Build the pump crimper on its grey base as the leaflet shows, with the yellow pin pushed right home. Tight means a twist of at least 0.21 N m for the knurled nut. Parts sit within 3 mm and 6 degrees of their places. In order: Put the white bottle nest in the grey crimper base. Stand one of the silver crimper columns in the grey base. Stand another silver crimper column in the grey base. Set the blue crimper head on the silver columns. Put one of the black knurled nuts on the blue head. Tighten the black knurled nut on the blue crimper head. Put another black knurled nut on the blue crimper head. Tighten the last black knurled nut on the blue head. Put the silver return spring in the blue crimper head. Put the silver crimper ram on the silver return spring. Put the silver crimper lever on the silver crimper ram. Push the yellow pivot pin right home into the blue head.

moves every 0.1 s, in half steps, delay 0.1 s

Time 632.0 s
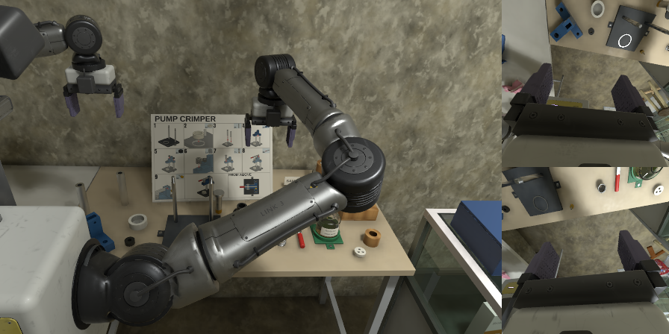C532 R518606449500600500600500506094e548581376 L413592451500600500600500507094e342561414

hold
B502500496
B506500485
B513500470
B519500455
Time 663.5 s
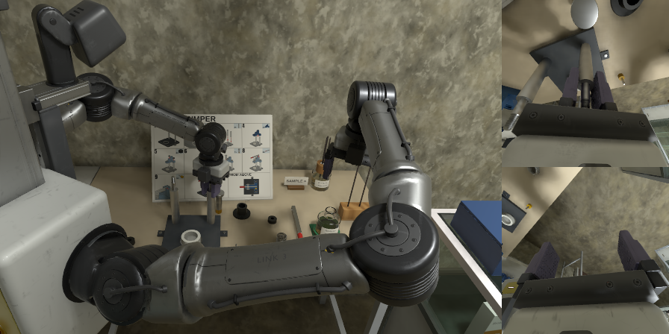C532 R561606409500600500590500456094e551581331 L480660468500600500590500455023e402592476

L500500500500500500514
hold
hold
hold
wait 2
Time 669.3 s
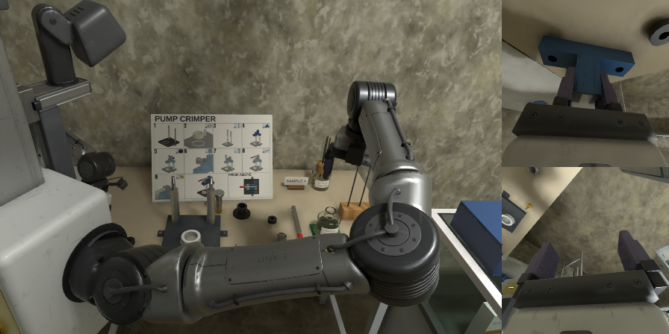C532 R561606409500600500590500456094e551581331 L396675447483597481576500435032e333601485

L524398508500498500500e503438487
L550390515500490500500e524434490
L573396522500478500500e546438493
L591408526500474500500e561444497
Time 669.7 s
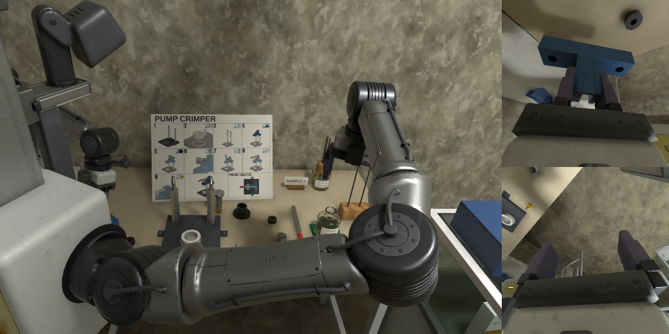C532 R561606409500600500590500456094e551581331 L405655450484597479580500441032e337588484

L601416528500472500500e570450497
L604420529500474500500e573456495
L604418529500474500500e574458492
L602420530500474500500e574460488
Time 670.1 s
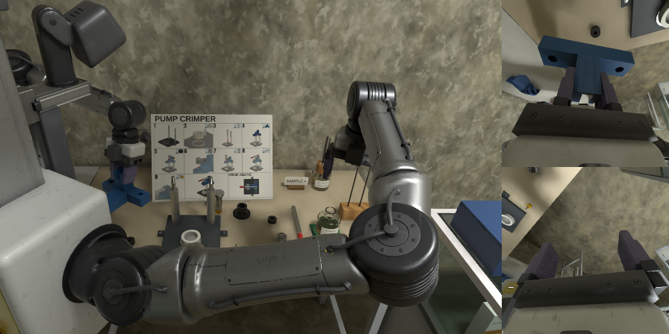C532 R561606409500600500590500456094e550581331 L426638455488597477590501457032e353579483

L602420530499474498500e575462485
L604420529499474498500e578466482
L604420529500472500500e581468478
L606432530500468500500e588476474
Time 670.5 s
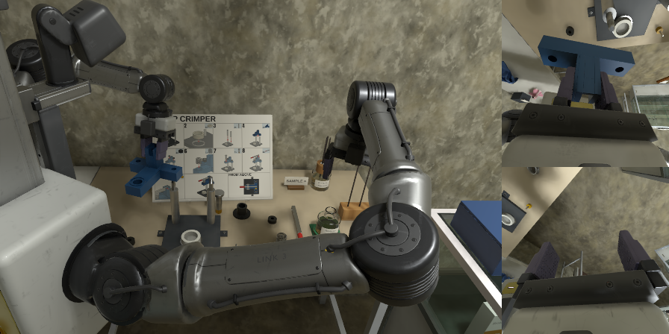C532 R561606409500600500590500456094e551581331 L447622461493596475597500475032e369572479

L606452530500466500500e588486474
L583506524500464500500e567508487
L554554515500466500500e541524502
L525568510500476500500e518528509
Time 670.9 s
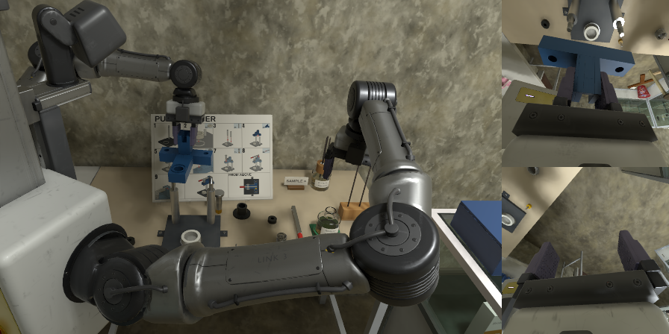C532 R561606409500600500590500456094e550581331 L465622466500597474600500500032e383572476

L507548505500486500500e504520509
L499526503e498510505
Le496502502
hold
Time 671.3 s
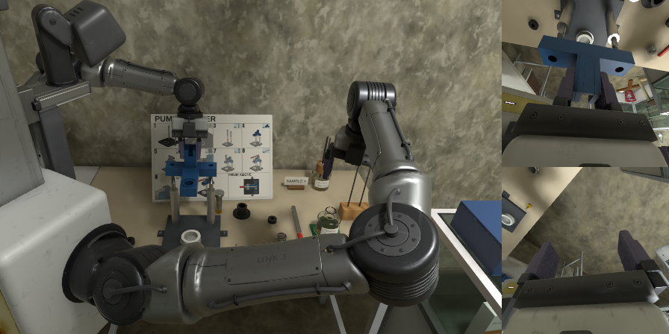C532 R561606409500600500590500456094e551581331 L466629466501597475600500506032e384575477

hold
L499502503497500499500
L501510502
L500514500497500499500
L500514500
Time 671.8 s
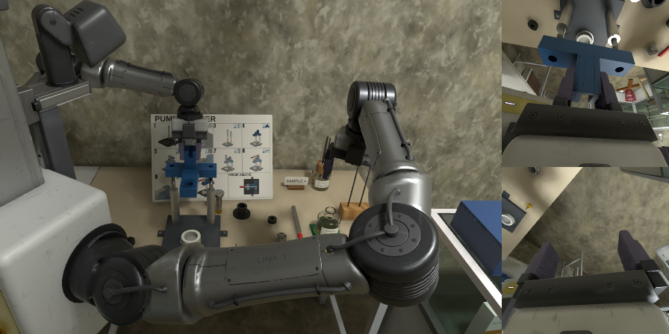C532 R561606409500600500590500456094e551581331 L466631467502597474600500506032e384576478

L499514503
L499518503
L501526502
L500534500
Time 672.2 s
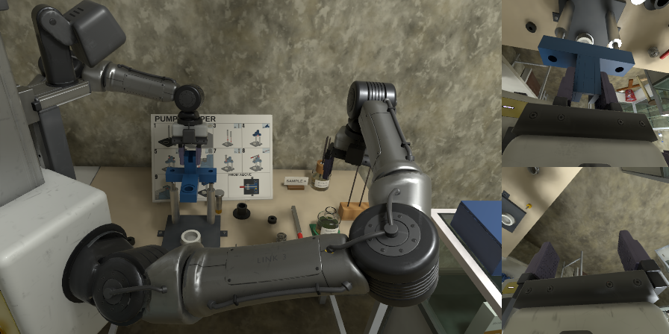C532 R561606409500600500590500456094e551581331 L465635467502596474600500506032e384579479

L500530500e504512504
L500522500e504508503
L500516500e503506501
L500512500
